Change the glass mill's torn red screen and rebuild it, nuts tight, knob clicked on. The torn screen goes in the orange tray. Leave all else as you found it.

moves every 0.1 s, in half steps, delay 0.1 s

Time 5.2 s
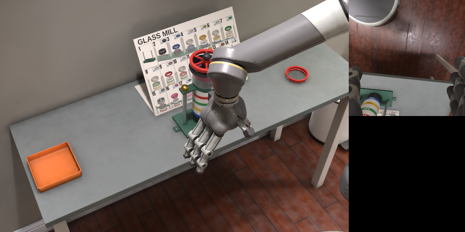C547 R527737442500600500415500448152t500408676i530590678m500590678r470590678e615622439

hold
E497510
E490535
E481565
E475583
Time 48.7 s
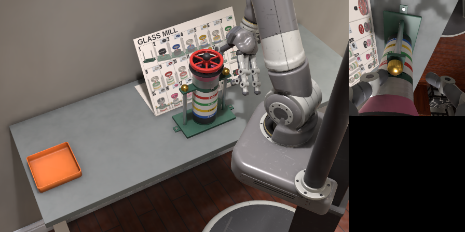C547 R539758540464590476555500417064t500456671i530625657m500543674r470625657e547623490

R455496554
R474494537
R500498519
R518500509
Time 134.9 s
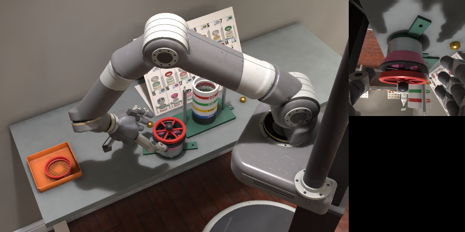C547 R475784492566567535452500588112t500431676i530566678m500567678r470566678e492658455

R495514496501502496500
hold
hold
hold
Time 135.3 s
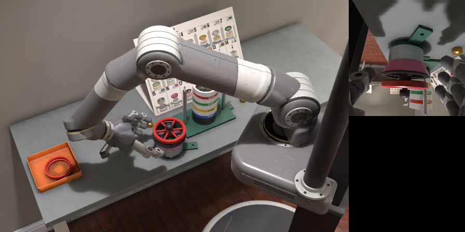C547 R474787491568564535454500589112t500431676i530566678m500567678r470566678e487666454

R508506503t500492500i500509500m500508500r500509500
R516514508t500491500
R530524517m500507500
R539534522
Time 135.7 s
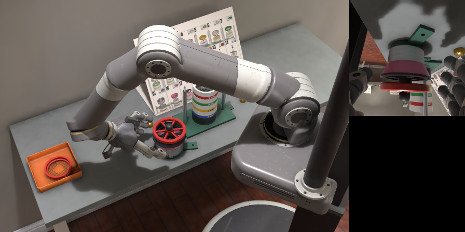C547 R476789493568564535454500589125t500425676i530574678m500574678r470574678e487666454

R539532522
R534526518
R529520515
R523518513
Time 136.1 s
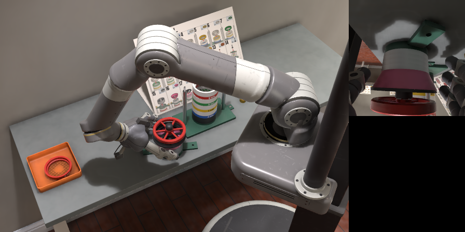C547 R485796497568564535454500589129t500423676i530575678m500575678r470575678e487667457

R519514511
R516510508
R509506505
hold
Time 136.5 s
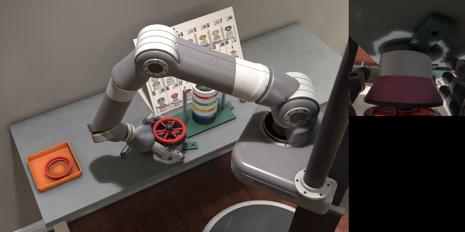C547 R489798499568564535454500589129t500423676i530575678m500575678r470575678e486668458

R500500500
hold
Rt500506500i500496500m500496500r500496500
Rt500514500i500489500m500489500r500488500
Ri500489500m500489500r500488500
Ri500489500m500489500r500488500
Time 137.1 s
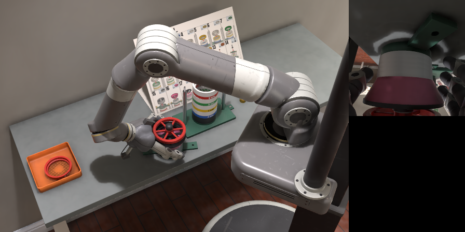C547 R489799499568564535454500589115t500430676i530568678m500568678r470568678e486668458

Ri500489500m500489500r500488500
Rt500503500i500488500m500488500r500488500
Rt500505500i500488500m500488500r500488500
Rt500508500i500488500m500488500r500488500
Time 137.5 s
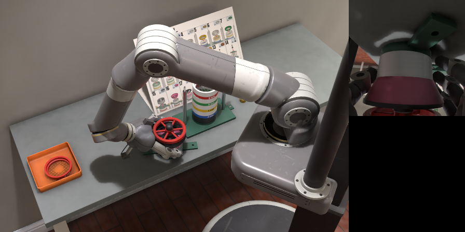C547 R489799499568564535454500589096t500436676i530555678m500555678r470554678e486668458

Rt500510500i500495500m500495500r500501500
Rt500499500i500500499m500500499r500499500
Rt500513500i500494499m500493499r500491499
Rt500529497i500485498m500484498r500480498
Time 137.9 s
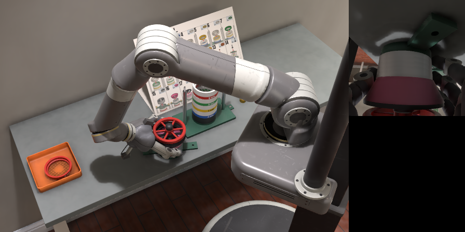C547 R489799499568564535454500589089t500439676i530550678m500551678r470553678e486668458

Rt500542493i500478497m500478497r500475496
Rm500478497
R500498500t500542492i500476496m500475496r500472495
R500494500m500474496r500472496
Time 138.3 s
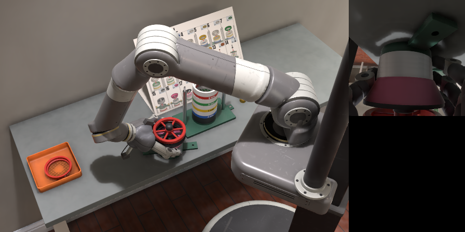C547 R489799499568564536454500589084t500442675i530549678m500550678r470551678e486668458

R500492500
R500488500
R500482500
R500472500499500502500
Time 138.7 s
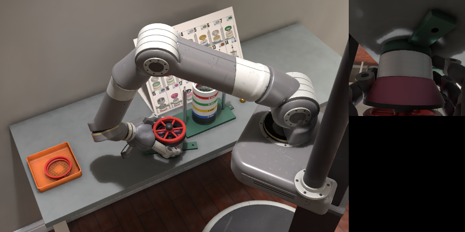C547 R489797499568564535454500589084t500443675i530549678m500550678r470551678e487667458

R500464500
R496460499499500502500
R496466499499502502500
hold
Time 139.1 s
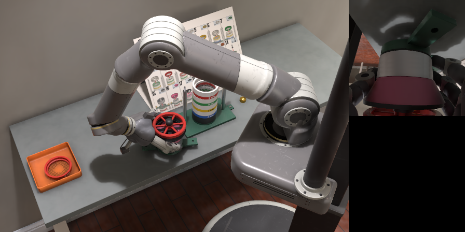C547 R488791499567566535454500589084t500443675i530548678m500550678r470551678e490661458

R501492498500500500500
hold
hold
R500494500
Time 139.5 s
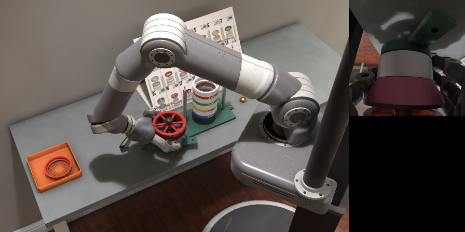C547 R489790499567566535454500589084t500442675i530548678m500550678r470551678e491660458

R500492500
R500482500
R504468499
R520444497500496500500
R541424493498490499500
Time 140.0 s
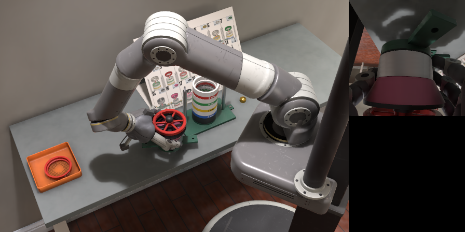C547 R489787499567566535454500589084t500442675i530548678m500550678r470551678e492658457

R554410492498488499500
R560406494500488500500
R559404500500488500500
R562404510501488498500
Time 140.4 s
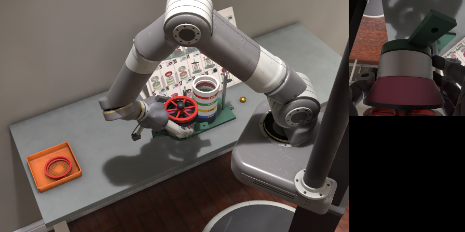C547 R500770498563567540446500584084t500443675i530548678m500550678r470551678e507640454

R561412532501486498500
R556424556501484498500
R547440587501482498500
R539456610501482496500
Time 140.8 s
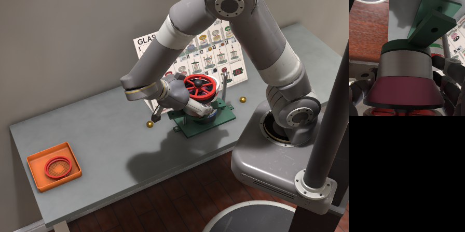C547 R513751506558567547437500577084t500442675i530548678m500550678r470551678e529625456

R529474610501486496500
R517486595503488499500
R508490567502490501500
R505492540
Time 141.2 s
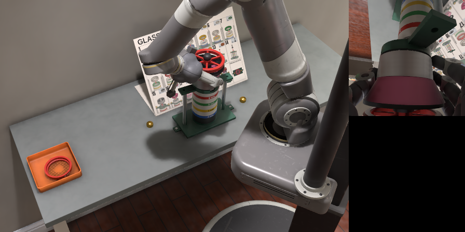C547 R520746529552566553428501570084t500442675i530548678m500550678r470551678e536621462

R500492519
R498494506503498499500
hold
R499494497
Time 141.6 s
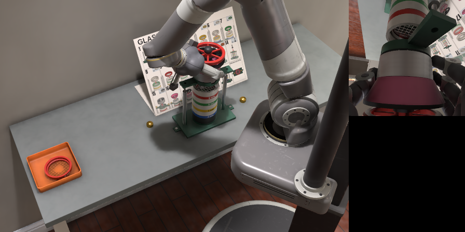C547 R521745535551566555427500568084t500442675i530548678m500550678r470551678e536621463

hold
hold
hold
R496498499
R494502500
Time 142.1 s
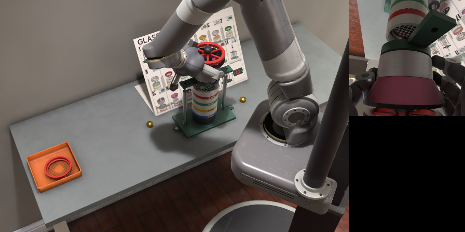C547 R521746535551566555426500568084t500442675i530548678m500550678r470551678e536621463

R496502501
R498500499
R499500497
R499500497
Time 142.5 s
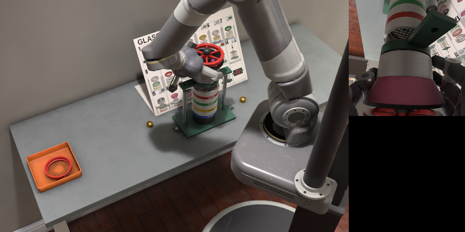C547 R520747535551566555426500568084t500442675i530548678m500550678r470551678e534622463

R499500497
R501500498
R501502498
R498502499
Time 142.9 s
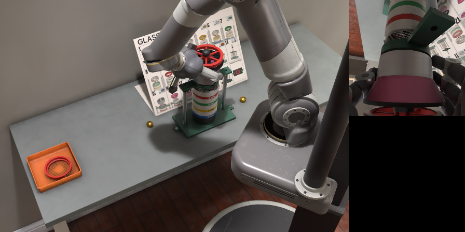C547 R520748535551566556426500568084t500442675i530548678m500550678r470551678e533623463

R498502499
R501500498
R501498498
hold
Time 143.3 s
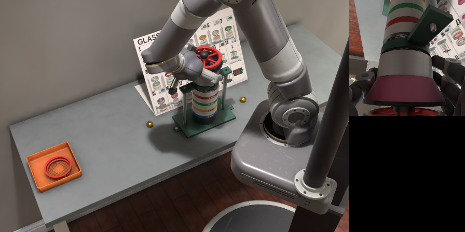C547 R520750535551565556426500568084t500442675i530548678m500550678r470551678e531623463

hold
R500500500
R501506498
R501508498
R500510500497498501500
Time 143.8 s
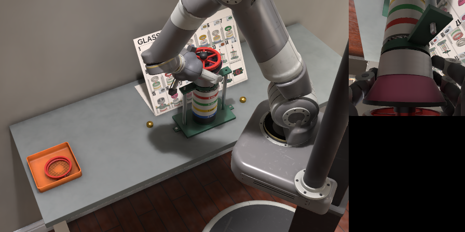C547 R520750535551565556426500568084t500443675i530548678m500550678r470551678e530624464

R502512501
R502512501
R504506499
hold
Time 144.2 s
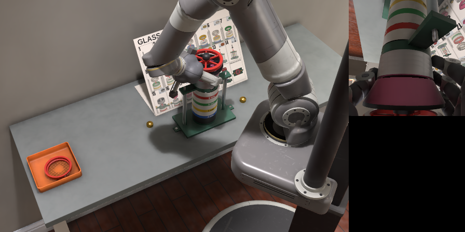C547 R520753535551566555426500567084t500443675i530547677m500550678r470549678e528625464

R503498497
hold
hold
R503504499501500498500t500535496i500482499m500478497r500482500
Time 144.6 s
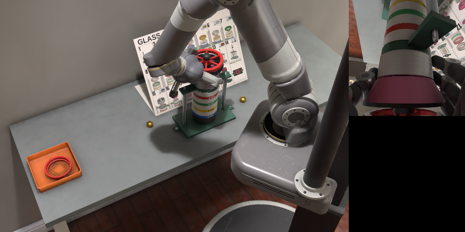C547 R521753535550566555426500567084t500443675i530548677m500550678r470549678e529624464

Rt500514503i500506504m500492503r500504503
R503502499t500489506i500540501m500515505r500542498
Rt500473503i500562489m500534501r500563486
Rt500467499i500560481m500532498r500561479
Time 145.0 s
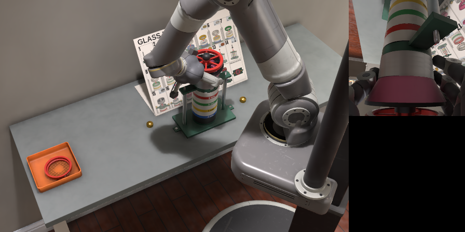C547 R521754535550566556426499567087t500443678i530558681m500554681r470560681e529625464

Ri500534484m500522496r500531486
Rt500485496i500516489m500512497r500516489
Rt500492497i500511491m500507498r500508493
Rt500496499i500509493
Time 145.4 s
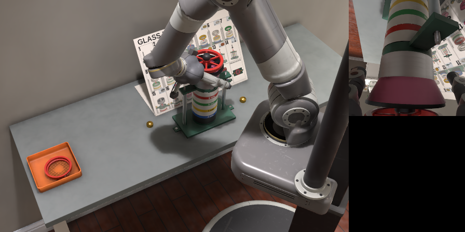C547 R521754535551566556426500567150t500413678i530616664m500586679r470618663e528625464

R497496497t500505499m500492500r500503497
R491488488t500511500m500488500
R479476476
R463462461503502499500t500509499m500490499
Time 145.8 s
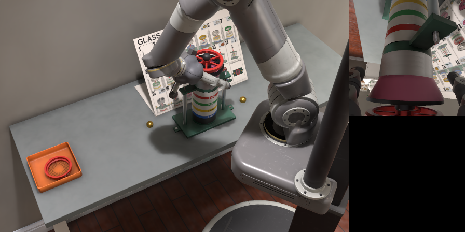C547 R520753534551566556426500567144t500415677i530625657m500582679r470621660e529624463

R453460458501502498500t500507499m500490499
R448472460497500501500t500507499m500489499
R439496474490498509500t500507500m500488500
R429526492481496517500t500507499m500487500
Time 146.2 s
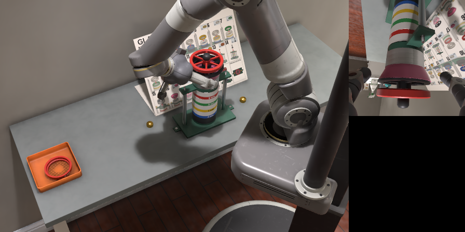C547 R510745525550566555426500567121t500425676i530625657m500569678r470621660e532623460

R418554505473494522500t500507500m500487501
R409574510467490527500t500508500m500488500
R411586511464490530500t500508500m500488499
R418596509461492533500t500509500m500488494
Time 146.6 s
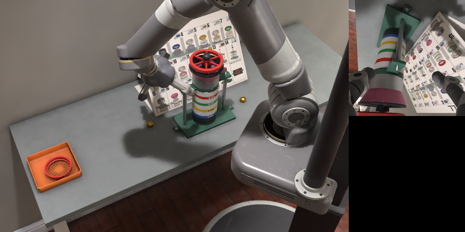C547 R492756524537582544423501564099t500432676i530625657m500554678r470621660e526626465

R429604509461490533500t500510500m500488489
R442610509461490533500t500510500m500487484
R454606509463492531500t500510500m500489488e478546596
R465594509469494527500t500510499m500491492e489546596
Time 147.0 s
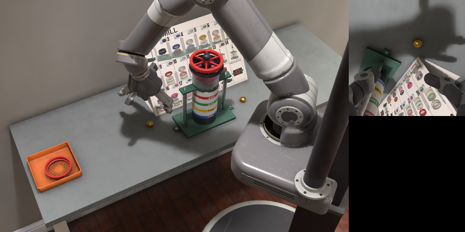C547 R475779525516597519418502558073t500442676i530625657m500538667r470621660e517635481

R475570504476494521500t500511493m500497498
R489546502485496514500t500512488m500497499
R495524502492498510500t500512484
R497510501496500505500t500512487
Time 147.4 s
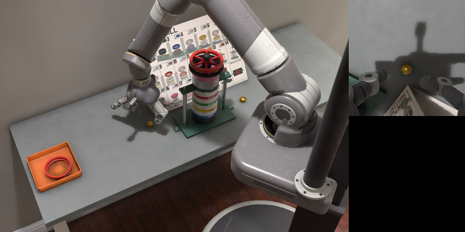C547 R469795525502600502416501554052t500456671i530625657m500530660r470621660e515644497

Rt500509492
Rt500504502i500497502m500490496r500502498
Rt500494505i500500499m500499500r500504497
Rt500498500i500501499
